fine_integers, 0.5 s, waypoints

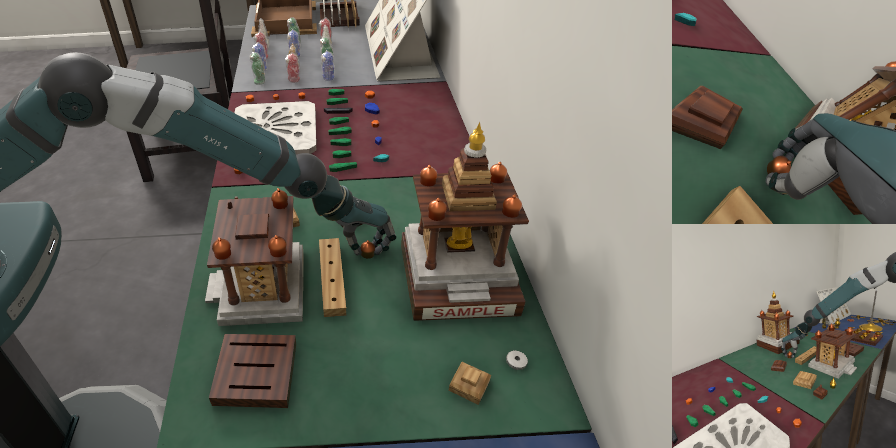R 738 145 16, 0 0 -100, 98 19 0, 21, tips 15 29 124, 24 63 126, 6 66 125. Base. Camera 685 -630 766, -1 75 -66, 100 -2 -4
73805,14539,1631,-20006,-24202,31,2056,1531,2915,12423,2378,6337,12570,645,6605,12502,0,0,0

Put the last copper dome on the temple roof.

73671,14536,4840,-20000,-24160,-13,569,1540,3585,12286,2316,6048,12462,646,6209,12403,-6,1,-5
